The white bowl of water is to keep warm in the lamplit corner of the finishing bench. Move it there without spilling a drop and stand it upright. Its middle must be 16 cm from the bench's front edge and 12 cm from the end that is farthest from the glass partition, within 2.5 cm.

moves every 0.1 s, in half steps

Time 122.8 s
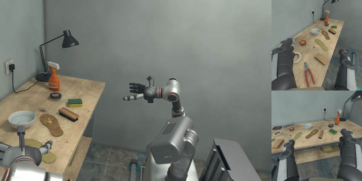C525 R513625509405523519520499598126t500425645i523574647m500574647r477574647e601683526 L432621380459535584591508541126t500576645i523426647m500426647r477426647e462676289

hold
B500497502
B500489507
B500478513
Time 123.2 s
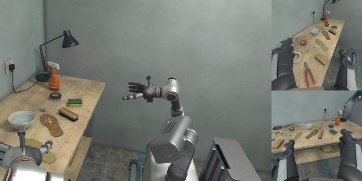C525 R511625511404523518518499598126t500425645i523574647m500574647r477574647e600683528 L433621380458535584590508542126t500576645i523426647m500426647r477426647e463676290

B500467520
B499457526
B498449531
B497443535
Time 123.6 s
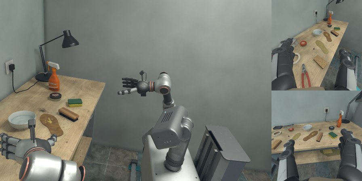C525 R502625526403523510510499600126t500425645i523574647m500574647r477574647e590683548 L434621389451535580586508550126t500576645i523426647m500426647r477426647e471676300

B494439537
B492437539
B491436540
B489437539
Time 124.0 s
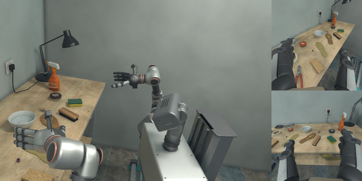C525 R489625545403524498498499600126t500425645i523574647m500574647r477574647e573683577 L439621401442535573580508560126t500576645i523426647m500426647r477426647e485676316

B488441537
B487446534
B487453530
B489462525
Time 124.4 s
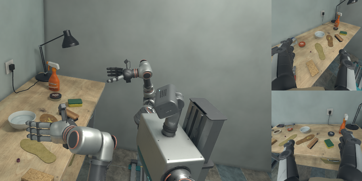C525 R479625560404523488488499599126t500425645i523574647m500574647r477574647e559683601 L444621412435535567573508567126t500576645i523426647m500426647r477426647e499676333

B491471519
B493481512
B497491506
hold
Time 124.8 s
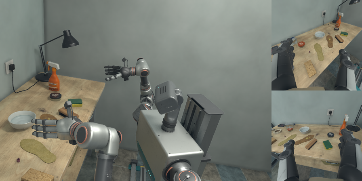C525 R476625564404523485484499599126t500425645i523574647m500574647r477574647e553683610 L445621415432535565571509570126t500576645i523426647m500426647r477426647e504676339

hold
hold
hold
hold
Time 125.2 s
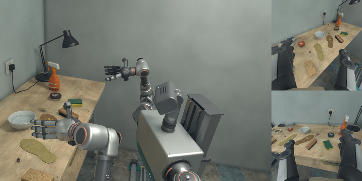C525 R476625564404523485485499599126t500425645i523574647m500574647r477574647e553683609 L445621414432535565571508570126t500576645i523426647m500426647r477426647e504676339

hold
hold
hold
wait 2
Rt500497499i500503499m500503499r500503499
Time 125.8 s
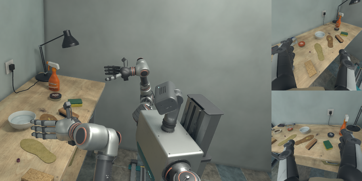C525 R476625564404523485485499599126t500425645i523574647m500574647r477574647e553683610 L445621414432535565571508570126t500576645i523426647m500426647r477426647e504676339

Rt500489493i500511494m500511494r500511494
Rt500480486i500521488m500521488r500521488
Rt500477482i500525484m500525484r500525484
Rt500481484i500519486m500519486r500519486
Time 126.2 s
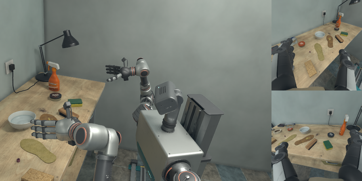C525 R476625564404523485485499599126t500407633i523595634m500595635r477595635e553683610 L445621414432535565571508570126t500576645i523426647m500426647r477426647e504676339

hold
Rt500493494
hold
Ri500503498m500503498r500503498
R498500500
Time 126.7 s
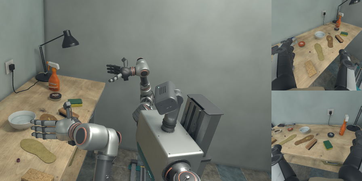C525 R476625564404523485485499599126t500398625i523601629m500601629r477601629e553683610 L445621414432535565571508570126t500576645i523426647m500426647r477426647e504676339

R488496499500500498500
R473492497500498496500
R455488495497498492500e457466511
R439486493497498490500e441460513
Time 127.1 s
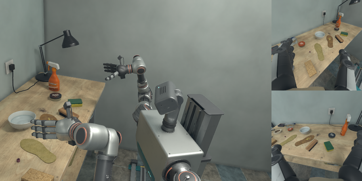C525 R469623563405528484483501599126t500398625i523603628m500603628r477603628e548678611 L445621414432535565571508570126t500576645i523426647m500426647r477426647e504676339

R420486487497496488500e431450510
R403488476496496484500e414440505
R388496466496498480500e397438499
R376506455496500480500e390440488
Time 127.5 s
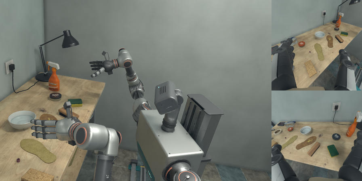C525 R446622557410539480481507598126t500398625i523603628m500603628r477603628e529666612 L445621414432535565571508570126t500576645i523426647m500426647r477426647e504676339

R367520442498500478500e381446477
R364534431499500476500
R362552419501502474500
R367566408501504474500
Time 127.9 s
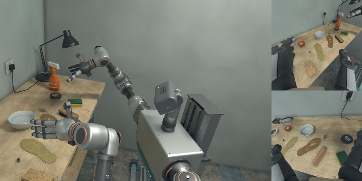C525 R416631541420557480483511598126t500398625i523603628m500603628r477603628e502655605 L445621414432535565571508570126t500576645i523426647m500426647r477426647e504676339

R379578403503504475500
R395588401505504475500
R411594403508504477500
R428592409508504481500e413512423
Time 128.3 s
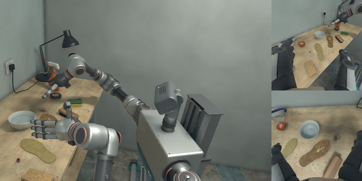C525 R394651520432572485488509599126t500398625i523603628m500603628r477603628e477652589 L445621414432535565571508570126t500576645i523426647m500426647r477426647e504676339

R443586418506504485500
R456576430507504487500
R472558445505502491500
R484540462503502494500
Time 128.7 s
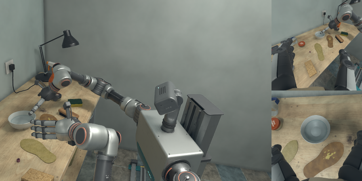C525 R386666506438578489491506599126t500398625i523603628m500603628r477603628e465655575 L445621414432535565571508570126t500576645i523426647m500426647r477426647e504676339

R492522481
R497508494
R500502500
hold
hold
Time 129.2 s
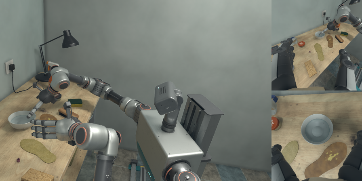C525 R385668504439579490491506599126t500398625i523603628m500603628r477603628e463655573 L445621414432535565571508570126t500576645i523426647m500426647r477426647e504676339

R492512499t500503503i500496503m500496503r500496503
R484526498t500509508i500489506m500489506r500489506
R470546497t500502502i500499501m500499501r500499501
R459560494t500509507i500496503m500496503r500496503
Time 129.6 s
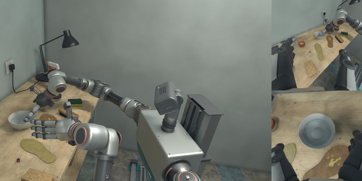C525 R380675503439579490491506599126t500402629i523598632m500598632r477598632e462658572 L445621414432535565571508570126t500576645i523426647m500426647r477426647e504676339

R459560494t500504503i500496502m500496502r500496502
R463552494t500507506i500491505m500491505r500491505
R473538495t500503504i500489507m500489507r500489507
R482524498t500504503i500496502m500496502r500496502
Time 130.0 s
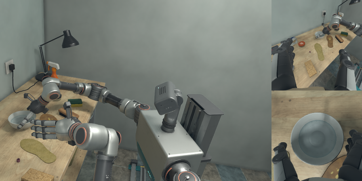C525 R373686502439579490491506599126t500407634i523588637m500588637r477588637e460662569 L445621414432535565571508570126t500576645i523426647m500426647r477426647e504676339

R492510499t500506504i500495503m500495503r500495503
Rt500509505i500497502m500497502r500497502
R500500500t500503502i500499501m500499501r500499501
Rt500503502
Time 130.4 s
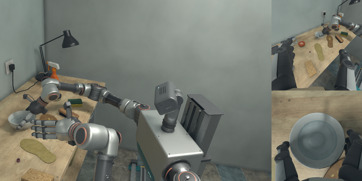C525 R372687502439579490491506599126t500413638i523586639m500586639r477586639e460663569 L445621414432535565571508570126t500576645i523426647m500426647r477426647e504676339

Rt500510505i500495502m500495502r500495502
Rt500503502i500496503m500496503r500496503
Rt500507505i500491506m500491506r500491506
Rt500506505i500492506m500492506r500492506
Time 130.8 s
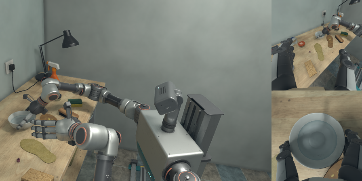C525 R372687502439579490491506599126t500418641i523580643m500580643r477580643e460663569 L445621414432535565571508570126t500576645i523426647m500426647r477426647e504676339

Rt500509505i500489505m500489505r500489505
R500500500t500498499i500488503m500500499r500488503
Ri500499500r500488501
Rt500497498i500502499m500502499r500488500
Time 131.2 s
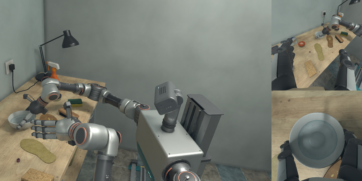C525 R372687502439579490491506599126t500417641i523575645m500578643r477565647e460663569 L445621414432535565571508570126t500576645i523426647m500426647r477426647e504676339

Rm500503499r500489500
Ri500503499m500503499r500489500
Rt500507504i500501500m500501500r500501500
Rt500518508i500496502m500494503r500496501
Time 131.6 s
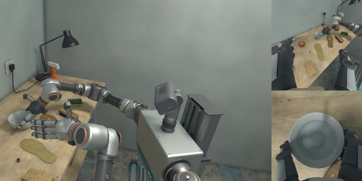C525 R372687502439579490491506599126t500418641i523578644m500581643r477560647e460663569 L445621414432535565571508570126t500576645i523426647m500426647r477426647e504676339

Rt500528510i500489504m500488505r500491502
Rt500531509i500486505m500485505r500483502
R498498502t500526507i500485505r500481502
R498494500t500525507i500483506m500487505r500479502
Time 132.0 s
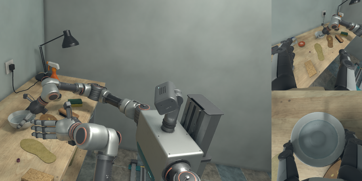C525 R372686502439579490491506599126t500426645i523577645m500576644r477560647e460663569 L445621414432535565571508570126t500576645i523426647m500426647r477426647e504676339

R500486498r500479501
R502478498i500482505m500489504
R502478500
R502484500
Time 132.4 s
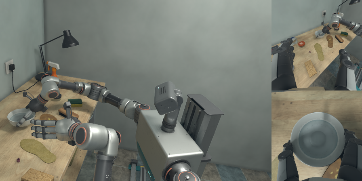C525 R372683502439579490491506599126t500425645i523576645m500575645r477560647e460661568 L445621414432535565571508570126t500576645i523426647m500426647r477426647e504676339

R500492500
hold
Rt500524507i500484506m500490504
hold
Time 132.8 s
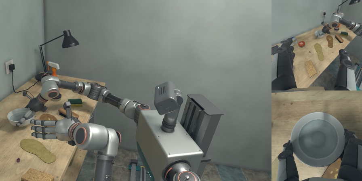C525 R372682502439579490491506599126t500425645i523576645m500575645r477560647e459661568 L445621414432535565571508570126t500576645i523426647m500426647r477426647e504676339

hold
hold
hold
Rt500523507i500482506
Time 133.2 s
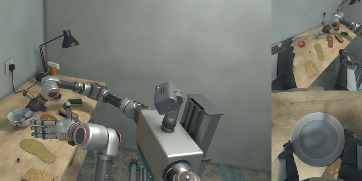C525 R372682502439579490491506599126t500425645i523576645m500575645r477560647e459661568 L445621414432535565571508570126t500576645i523426647m500426647r477426647e504676339

hold
R502492502
R505486506
R511474511
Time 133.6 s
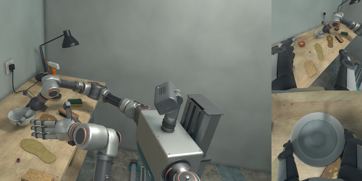C525 R373680503439579490491506599126t500425645i523576645m500575645r477560647e460661569 L445621414432535565571508570126t500576645i523426647m500426647r477426647e504676339

R516464518500502500500
R526456531500504500500t500522506r500479501
R535452546500506500500
R547454563500508500500
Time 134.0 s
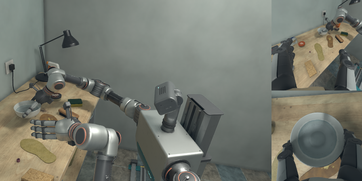C525 R379671511439579492495506600126t500424644i523575646m500574645r477559647e463658574 L445621414432535565571508570126t500576645i523426647m500426647r477426647e504676339

R554462574500512500500
R555472582500514500500
R556480586502514500500
R556488588502516500500
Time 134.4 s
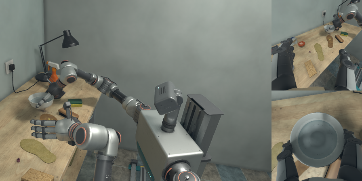C525 R391666530438578499505505600126t500424644i523575646m500574645r477559647e474656586 L445621414432535565571508570126t500576645i523426647m500426647r477426647e504676339

R554494591500518498500i500483505m500492503
R552496593500518498500
R551498595500518500500
R547500595500518500500
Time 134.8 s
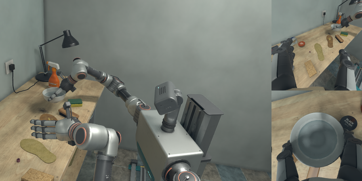C525 R403665551438578507519506598126t500424644i523575646m500574645r477558647e489657598 L445621414432535565571508570126t500576645i523426647m500426647r477426647e504676339

R543500596500520498500
R541498598500520498500
R539496598502520500500
R537498599502522500500
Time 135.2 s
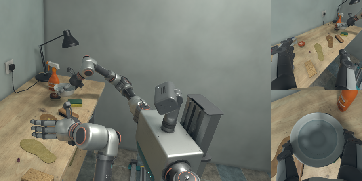C525 R412665573440578517533505594126t500424644i523575646m500574645r477558647e504658606 L445621414432535565571508570126t500576645i523426647m500426647r477426647e504676339

R533498601500522500500t500521507m500493503r500479502
R529498601500520500500
R527498602500520500500
R525498602502520500500
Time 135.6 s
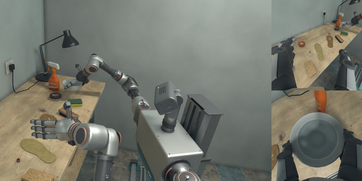C525 R418665596444579525548506588126t500423644i523574646m500574645r477558648e516659610 L445621414432535565571508570126t500576645i523426647m500426647r477426647e504676339

R521498602502520500500e537506510
R517498603500520500500e525506505
R515498603500520500500e521504504
R513500603502518500500
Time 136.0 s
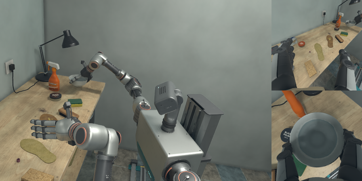C525 R422665619449579533560506580126t500423644i523574646m500574645r477558648e523660611 L445621414432535565571508570126t500576645i523426647m500426647r477426647e504676339

R512500605502516502500
R509504604502516502500
R505510604502516500500
R501518600502514500500
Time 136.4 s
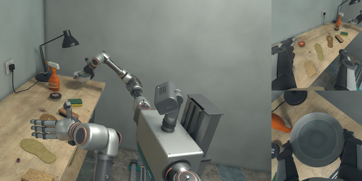C525 R424668643453579539569505572126t500423644i523574646m500574645r477558648e525659612 L445621414432535565571508570126t500576645i523426647m500426647r477426647e504676339

R499528597502512502500e490504501
R497538587502508502500t500521507
R498546571502506502500
R498550551
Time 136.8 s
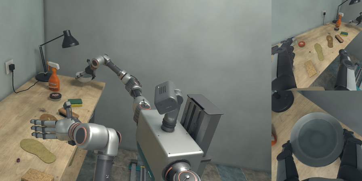C525 R423677661455579542573506568126t500423644i523574646m500574645r477558648e523660612 L445621414432535565571508570126t500576645i523426647m500426647r477426647e504676339

R498548532
R498540518500500500500
R499528508
R500518502
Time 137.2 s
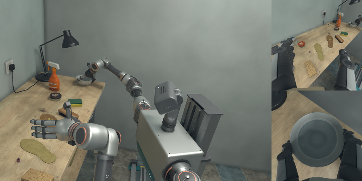C525 R423685665455579542573506568126t500423644i523574646m500574645r477558648e524660612 L445621414432535565571508570126t500576645i523426647m500426647r477426647e504676339

R500510500
R500502500m500494502
hold
hold
